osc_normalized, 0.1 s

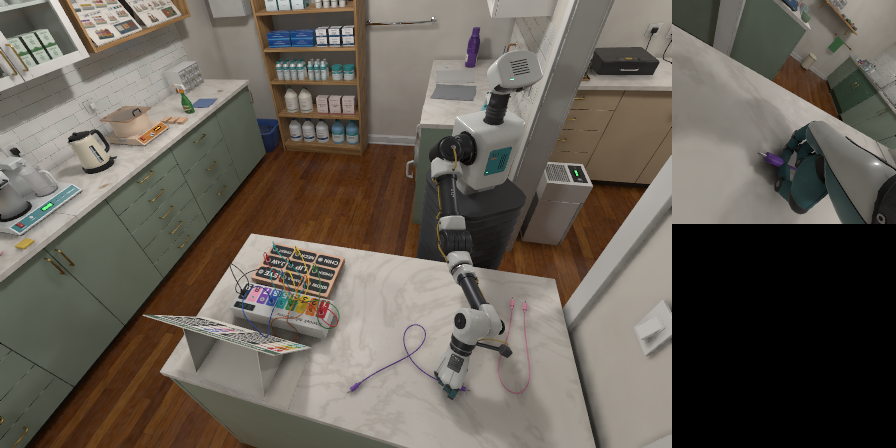R 647 -440 875, 1 0 -100, 67 -74 1, 0, tips 17 38 105, 20 52 107, 7 44 63, -10 42 57, -21 41 51. Base. Camera 939 -770 1898, -73 12 -68, 24 97 -9

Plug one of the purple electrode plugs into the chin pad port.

[0.004, -0.001, 0.008, 0.000, 0.000, 0.000, 1.00, 0.000, 0.006, -0.005, 0.000, 0.000, 0.000, 0.000, 0.000, 0.000, -0.006, 0.002, 0.001, -0.002, 0.006, -0.005, 0.000, 0.000, 0.000]
